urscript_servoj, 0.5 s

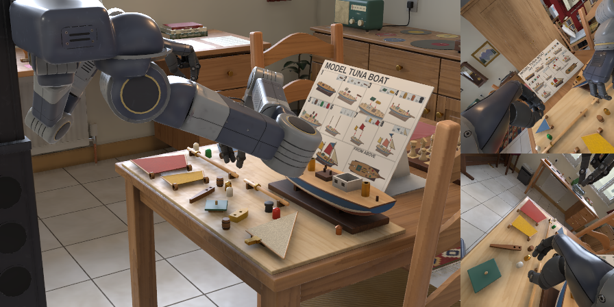R joints 13 66 -77 79 81 -64 -30, 463 90 105, 0 0 -100, 5 100 0, 29, tips 15 25 124, 24 69 125, 6 70 125, -10 40 66, -22 39 59. L joints 76 47 -49 124 60 -84 1, 453 288 263, 33 -9 -94, -91 25 -34, 0, tips 15 -42 124, 24 -50 125, 6 -50 125, -10 -41 60, -22 -41 55. Torso joints 524. Base. Camera -359 -1230 651, 50 81 -32, 85 -52 -1
servoj([0.2352, 1.1586, -1.3484, 1.3725, 1.4159, -1.1155, -0.5160]) # right
rq_move(177) # right
set_thumb([0.015, 0.025, 0.124]) # right
set_index([0.024, 0.069, 0.125]) # right
set_middle([0.006, 0.070, 0.125]) # right
set_ring([-0.010, 0.040, 0.066]) # right
set_little([-0.022, 0.039, 0.059]) # right
servoj([1.3316, 0.8204, -0.8549, 2.1610, 1.0484, -1.4645, 0.0186]) # left
rq_move(255) # left
set_thumb([0.015, -0.042, 0.124]) # left
set_index([0.024, -0.050, 0.125]) # left
set_middle([0.006, -0.050, 0.125]) # left
set_ring([-0.010, -0.041, 0.060]) # left
set_little([-0.022, -0.041, 0.055]) # left
set_torso([0.524])
set_base([0.000, 0.000, 0.0000])

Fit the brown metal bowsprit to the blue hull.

servoj([0.0607, 1.1494, -1.3346, 1.1990, 1.5893, -1.1959, -0.9102]) # right
rq_move(192) # right
set_thumb([0.015, 0.028, 0.124]) # right
set_index([0.024, 0.066, 0.125]) # right
set_middle([0.006, 0.068, 0.125]) # right
set_little([-0.021, 0.040, 0.060]) # right
servoj([1.3292, 0.8261, -0.8510, 2.1604, 1.0522, -1.4667, 0.0226]) # left
rq_move(254) # left
set_thumb([0.015, -0.045, 0.123]) # left
set_index([0.024, -0.049, 0.125]) # left
set_middle([0.006, -0.048, 0.125]) # left
set_torso([0.522])
set_base([0.000, 0.000, -0.0003])
